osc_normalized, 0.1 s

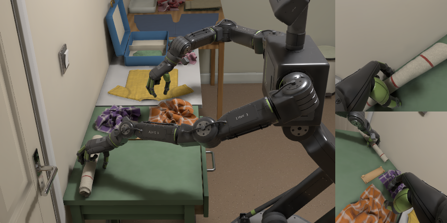R 518 -225 934, 1 0 -100, 94 34 1, 32, tips 15 23 125, 24 70 125, 7 71 126, -10 40 67, -22 39 60. L 764 107 810, 30 1 -95, -95 0 -30, 69, tips 13 1 124, 24 -83 126, 6 -83 125, -10 -41 66, -21 -39 60. Base. Camera 398 1498 1828, 4 -87 -50, -100 -3 -3

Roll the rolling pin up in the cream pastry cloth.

[0.004, -0.019, -0.011, 0.001, 0.001, -0.042, 0.33, 0.000, 0.000, 0.000, 0.000, 0.000, 0.000, 0.000, 0.000, 0.000, 0.000, 0.000, 0.000, 0.000, 0.000, 0.000, -0.039, -0.009, 0.061, 0.001, 0.005, -0.006, -0.38, 0.004, -0.036, 0.001, 0.000, 0.000, 0.000, 0.000, 0.000, 0.000, 0.000, 0.000, 0.000, 0.000, 0.000, 0.000, 0.000, 0.000, 0.000]
